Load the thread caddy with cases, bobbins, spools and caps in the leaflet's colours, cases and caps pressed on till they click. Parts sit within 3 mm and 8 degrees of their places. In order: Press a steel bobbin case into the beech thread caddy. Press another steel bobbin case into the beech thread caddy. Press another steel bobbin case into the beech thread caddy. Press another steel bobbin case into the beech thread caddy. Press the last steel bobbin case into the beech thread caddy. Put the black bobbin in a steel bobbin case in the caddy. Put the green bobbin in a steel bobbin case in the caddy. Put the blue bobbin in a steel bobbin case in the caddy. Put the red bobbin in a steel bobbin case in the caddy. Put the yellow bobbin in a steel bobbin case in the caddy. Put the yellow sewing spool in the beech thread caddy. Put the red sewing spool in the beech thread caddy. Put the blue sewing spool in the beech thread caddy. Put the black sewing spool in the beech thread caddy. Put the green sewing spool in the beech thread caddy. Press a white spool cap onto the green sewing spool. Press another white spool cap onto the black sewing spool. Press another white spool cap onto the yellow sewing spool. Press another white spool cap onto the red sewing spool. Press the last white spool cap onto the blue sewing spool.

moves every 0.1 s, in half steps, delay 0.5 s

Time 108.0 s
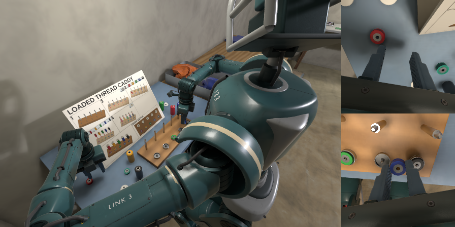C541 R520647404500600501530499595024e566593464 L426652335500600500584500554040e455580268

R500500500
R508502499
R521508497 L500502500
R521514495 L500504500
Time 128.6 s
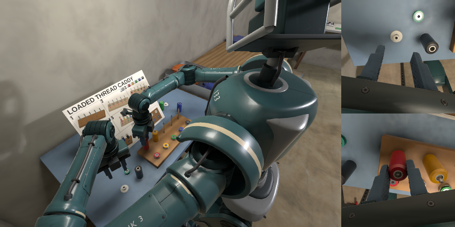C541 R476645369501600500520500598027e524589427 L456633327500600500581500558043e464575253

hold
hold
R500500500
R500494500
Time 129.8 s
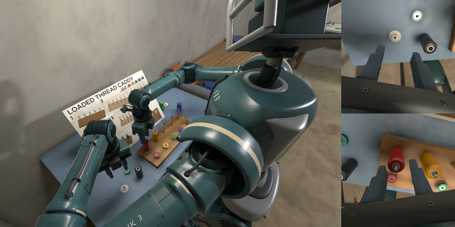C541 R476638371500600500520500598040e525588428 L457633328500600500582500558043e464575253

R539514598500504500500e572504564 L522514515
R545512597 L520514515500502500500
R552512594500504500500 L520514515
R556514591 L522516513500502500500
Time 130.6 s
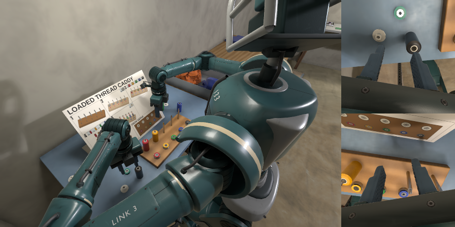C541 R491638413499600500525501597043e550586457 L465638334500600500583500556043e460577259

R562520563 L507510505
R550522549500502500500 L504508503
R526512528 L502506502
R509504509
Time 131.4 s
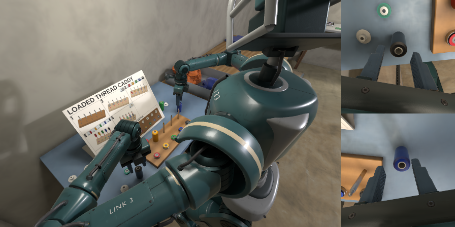C541 R518645443499600499530501596043e588586470 L471644338500600500584500555043e457580265

R498518500
R500526500
R500528500502500500493
R500522500
R500514500
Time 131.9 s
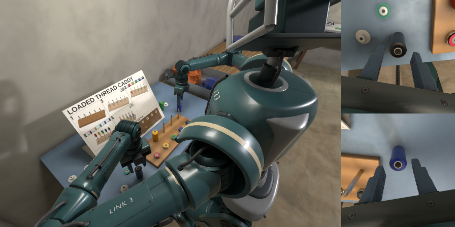C541 R519645443500600499530501596043e590586470 L471644338500600500584500555043e457580265

R500508500
hold
hold
R500500500500500500483
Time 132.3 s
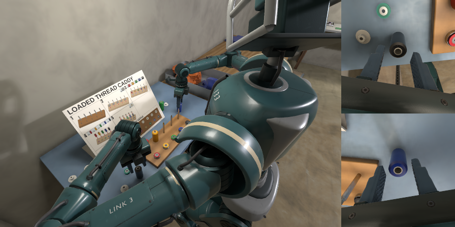C541 R518651443500600500529500596038e589588470 L471644338500600500584500555043e457580265

hold
hold
hold
R496496501
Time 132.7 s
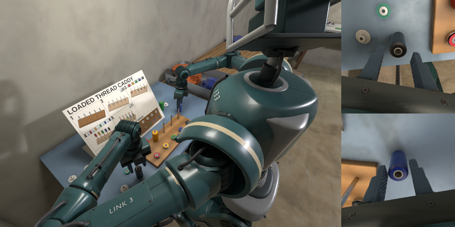C541 R518652443500600500529500596036e589588469 L471644338500600500584500555043e457580265

R480476499
R465452491
R460434468
R463428444e442472496
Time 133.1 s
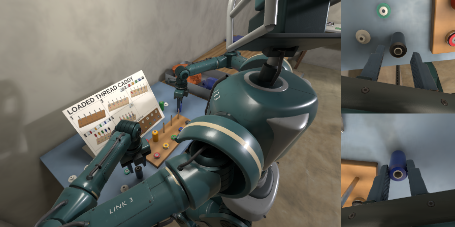C541 R518652443500600500529500596027e589588469 L471644338500600500584500555043e457580265

R465430429498500498500
R467436419
R468442413
R470452411
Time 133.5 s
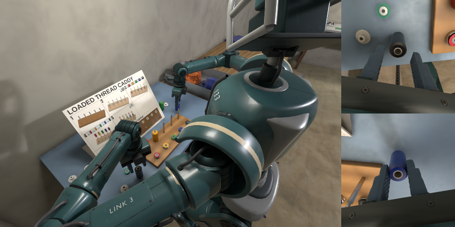C541 R513645442500600500530500596027e582586469 L471644338500600500584500555043e457580265

R479470420
R489490434
R497498463
R500500488
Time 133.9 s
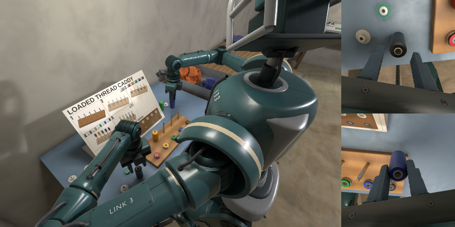C541 R506632429500600500530500595027e571582467 L471644338500600500584500555043e457580265

hold
hold
hold
R517508494 L500508500500502500500
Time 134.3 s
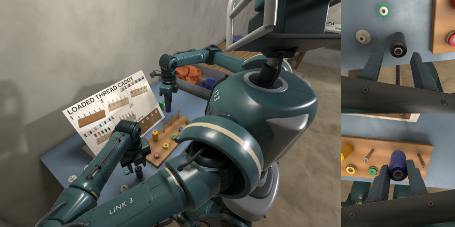C541 R501625410500600500530500595027e555580461 L471644338500600500584500555043e457580265

R532514490 L500516500e498496500
R523520493 L500524500
R506522497 L500526500500500500494
R500520500 L500522500
R500514500 L500514500
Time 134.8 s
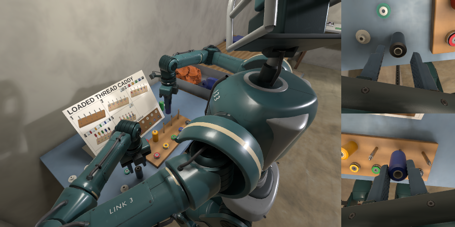C541 R501625410500600500530500595027e556580461 L471644338500600500584500555043e457580265

R500508500 L500506500
R500504500
hold
hold
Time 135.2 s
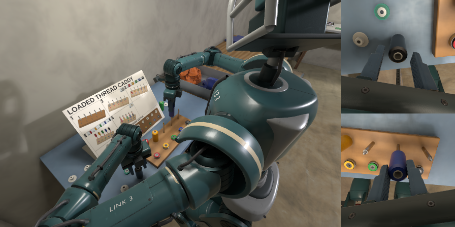C541 R506629408500600500530500595027e558583462 L471650338500600500584500554037e456581266

hold
hold
R500526500
R500554500
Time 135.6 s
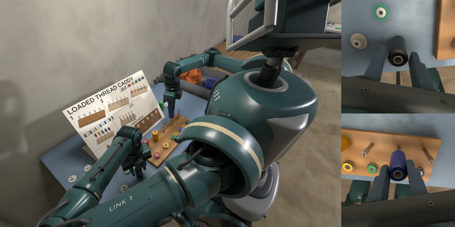C541 R506631408500600500530500595027e558583462 L471651338500600500584500554037e456582266

R498566502e506524499
R498564502
R498544502
R498522502
hold
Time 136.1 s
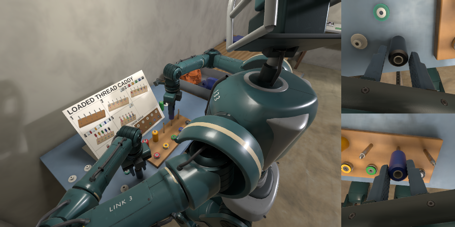C541 R506635408500600500530500595027e558584462 L471651338500600500584500554037e456582266

hold
hold
R498500502500500500510 L500500500500500500482
R498500502500500500508
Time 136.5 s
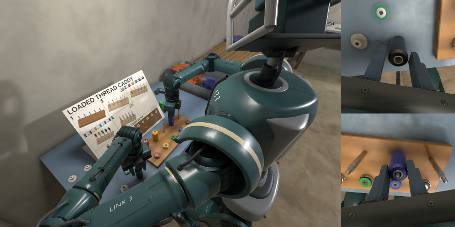C541 R506646408500600500529500596027e559590461 L471651338500600500584500554037e456582266

hold
hold
R500490498 L505488507
R500472498 L514464516
R503454505500500500508 L530448534
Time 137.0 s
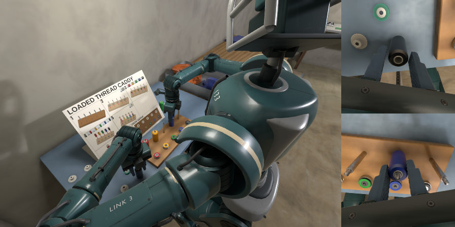C541 R506647408500600500529500596029e559590461 L471651338500600500584500554033e456582266

R510444514 L547448553
R518452529500502500500 L557454566
R528468548 L561460573
R534484559 L558466577500500500500e479490622
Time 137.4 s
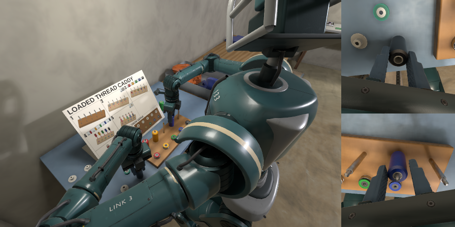C541 R506646408500600500529500596035e559590461 L472650338500600500584500554028e456581266

R536492563500502500500 L553468582
R536496561 L547470585
R536498561 L542472589
R536500563502502500500 L542474593
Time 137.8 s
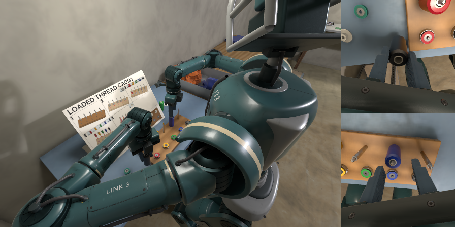C541 R508635412500600500530500595043e562585464 L481639349500600500584500554028e450580281

R534500563e565486509 L538474594
R534500563500502500500 L535476596
R533500565 L531478597
R533500567500502500500 L529480599
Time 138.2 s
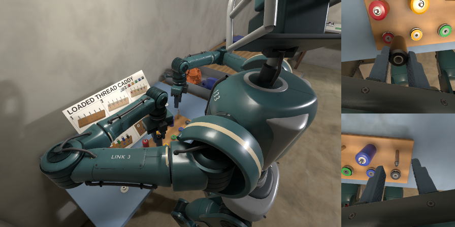C541 R516633426500600500531500595043e580583470 L494631370500600500584500554028e448578314

R531500565 L529480599
R527500564502502500500 L529484599e554480578
R525500566 L528488601
R522504558 L524500590
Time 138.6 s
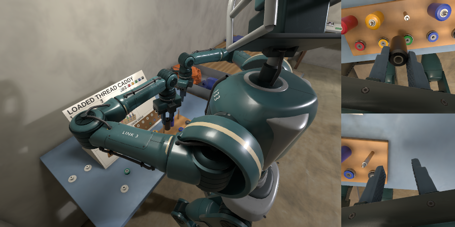C541 R523633438500600500532500595043e591581471 L501626388500600499584500554028e453576331

R518510545500502500500 L518516573
R510510528 L512520548
R503506510
R500502502
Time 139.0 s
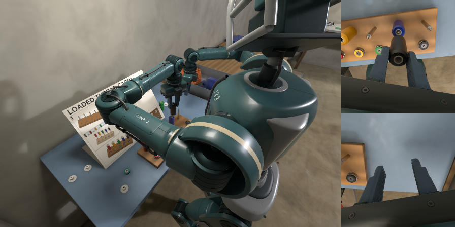C541 R530633453500600500534500594043e604579470 L508622409500600499584500554028e464572349

hold
hold
hold
L508508487
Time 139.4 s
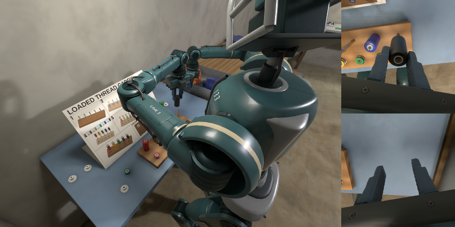C541 R534635463500600500535500594043e609579469 L513624426500600500584500554028e475573361

L516516474
L513520480
L505520493
L500520500
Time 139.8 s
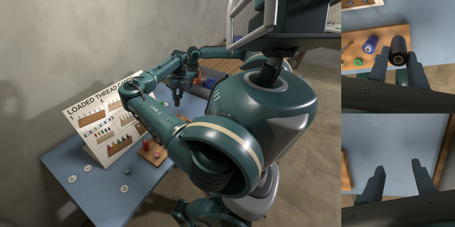C541 R534635463500600500535500594043e609579469 L513624425500600500584500554028e474573361

L498516500
hold
L500504500
hold
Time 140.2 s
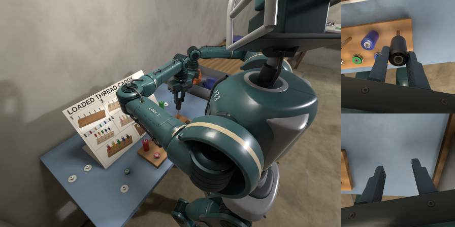C541 R534635463500600500535500594043e609579469 L515628422500600500584500554028e473575359

hold
L500526500
L500554502
L500568502
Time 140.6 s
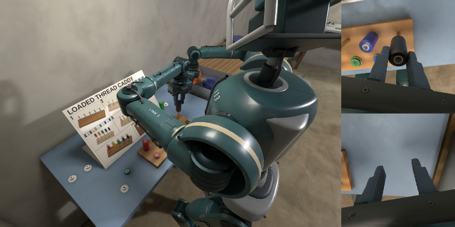C541 R534635463500600500535500594043e609579469 L515630422500600500584500554028e473576359

L500564500e504526501
L500544500
L500520502500500500510
L500506502500500500507
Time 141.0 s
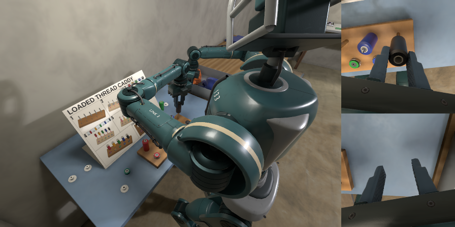C541 R534635463500600500535500594043e609579469 L515634422500600500584500554028e473578359

L500502500
hold
R498500500 L500494500
R490500497500494500500 L500468500
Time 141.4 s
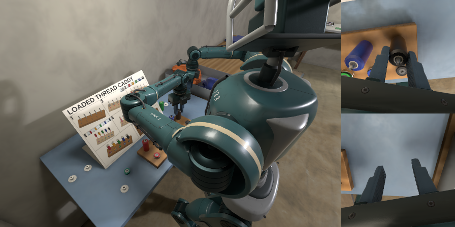C541 R534635463500600500535500594043e609579469 L515645422500600500584500554029e474583359

R481498493500488502500 L499442494
R471500488500486502500 L492434469
R465504487500484502500 L486446442
R464506485500482502500 L475470420
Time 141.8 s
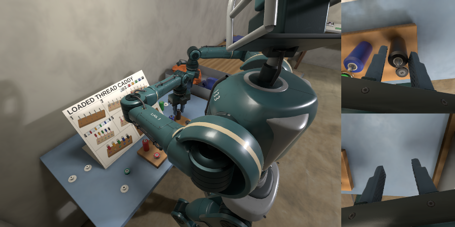C541 R534635463500600500535500594043e609579469 L515645422500600500584500554035e474584359

R466506485502480502500 L462494408e441496427
R465506487502482502500 L459508403e442498419
R465508487500482502500e467504502 L457516403
R466508485500482502500e467500502 L455522405
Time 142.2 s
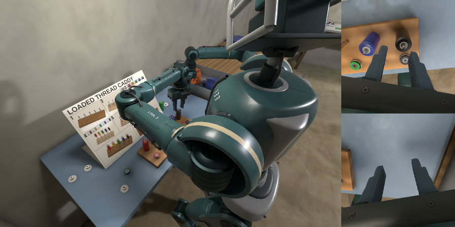C541 R529635461499600500526501596043e606580470 L514634417500600500584500554035e471579357

R463506487499482504500 L454522407
R463508487499482504500 L454524407
R465506487499482504500 L452522411
R466508485502480502500 L450524410
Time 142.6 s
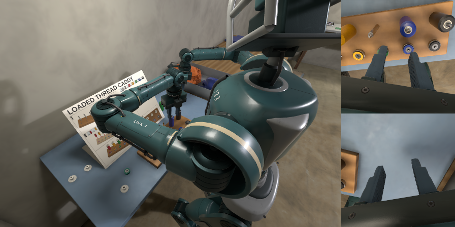C541 R520637458498600499510501599043e596582471 L505633395500600501584500554035e456577338

R466508485502482502500 L450524412
R466508485500482502500 L450524412
R465508487499482504500 L447526414
R465510487499482504500 L445526418
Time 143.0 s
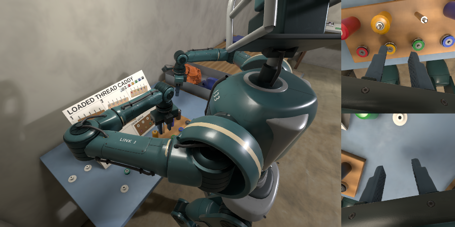C541 R513638455495600498496501600043e589582471 L494638375500600501584500554035e449580316

R465510487500482502500 L442526419e527490389
R465510487500482502500 L442528421
R466510485499482504500 L436530423
R466510485501482504500 L438530425
